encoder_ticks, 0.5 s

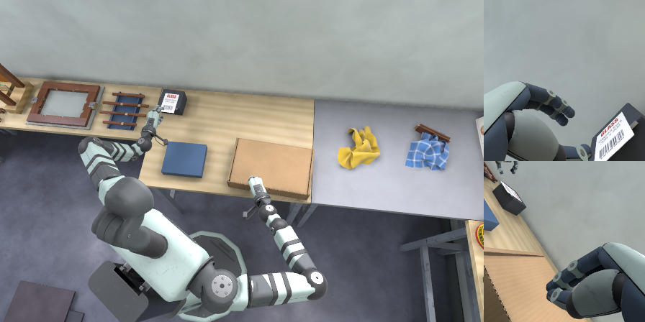R joints 68 50 81 117 2 17 -109, 463 -15 164, 27 40 -88, 50 72 48, 0, tips 13 36 103, 19 42 105, 6 40 104, -9 34 54. L joints 55 78 59 88 -64 38 -93, 474 565 137, 66 36 -66, -58 -32 -75, 33, tips 12 -17 104, 20 -62 105, 6 -62 106, -8 -34 55. Torso joints 778. Base. Camera 152 -284 1397, 27 27 -92, 63 -77 -4
2824,2616,2966,3380,2066,2245,804,0,13,36,103,19,42,105,6,40,104,-9,34,54,2669,2934,2721,3050,1316,2485,990,33,12,-17,104,20,-62,105,6,-62,106,-8,-34,55,778,0,0,2048

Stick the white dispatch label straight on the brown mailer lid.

2824,2616,2966,3381,2066,2245,804,0,13,37,103,19,39,105,5,39,104,-9,35,50,2643,2862,2717,2917,1352,2485,1087,33,13,-17,104,20,-63,105,5,-62,106,-8,-34,55,778,0,0,2048
